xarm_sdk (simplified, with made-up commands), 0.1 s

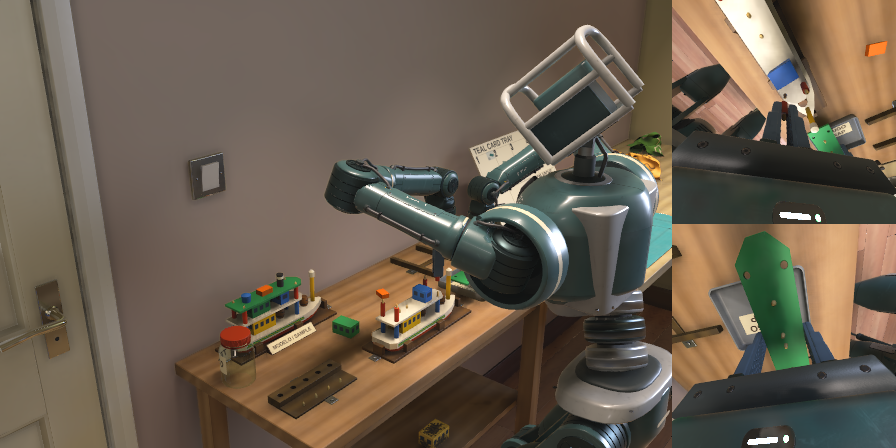R 356 -198 71, 1 -1 -100, -100 0 -1, 51. L 337 13 147, 0 1 -100, 71 -71 -1, 9. Base. Camera -479 1213 817, 64 -68 -36, -73 -68 -2
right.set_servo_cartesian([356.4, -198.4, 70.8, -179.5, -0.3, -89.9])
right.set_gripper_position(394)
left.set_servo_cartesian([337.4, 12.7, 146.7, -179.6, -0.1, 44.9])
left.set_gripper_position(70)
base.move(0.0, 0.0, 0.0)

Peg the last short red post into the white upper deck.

right.set_servo_cartesian([356.6, -198.2, 71.1, -179.5, -0.3, -89.8])
right.set_gripper_position(317)
left.set_servo_cartesian([337.5, 8.6, 131.7, -179.9, 0.0, 44.7])
left.set_gripper_position(0)
base.move(-0.1, 0.1, 0.0)
